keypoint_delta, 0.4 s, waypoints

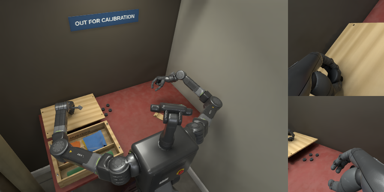R 162 934 1059, -51 76 -40, -70 -9 71, 22, tips 15 28 125, 24 66 125, 6 66 126, -10 41 66, -21 39 60. L -439 1078 895, -5 99 9, 13 9 -99, 9, tips 15 -36 122, 23 -61 124, 6 -58 123, -10 -43 56, -22 -41 51. Base. Camera 2026, 6 69 72, 100 -9 0

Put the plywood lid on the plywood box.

R500500500497499503503500496t500500499i500500500m500500499r500500499l501500499 L511459486493499511495500494t503476490i497519492m500507497r500500500l501501500 B500500500
